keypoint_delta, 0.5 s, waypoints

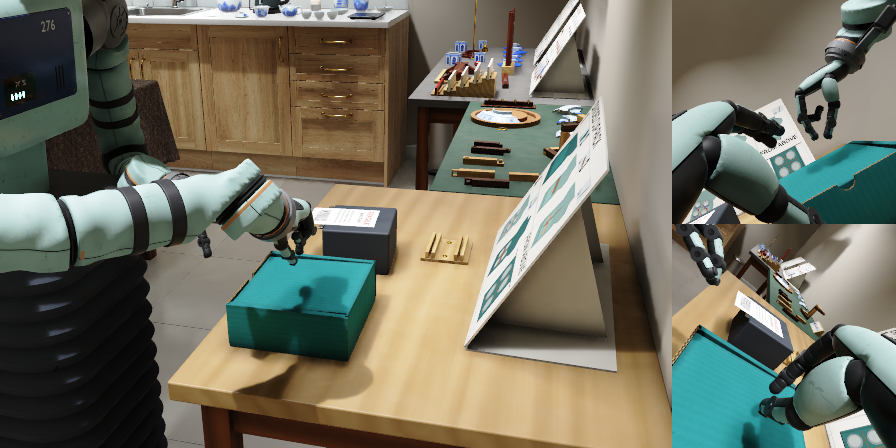R -59 405 911, 8 93 34, 47 -34 81, 0, tips 13 30 105, 14 49 105, 5 37 63. L -169 412 1007, 51 62 -60, -67 72 18, 81, tips 13 10 103, 18 -89 104, 3 -87 106. Base. Camera 521, 0 37 93, 100 1 0

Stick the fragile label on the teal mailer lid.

R506500488479507487507495514t500485500i499515500m500500499 L508513519541476497507488512t500488501i500513501m500511500 B500500500
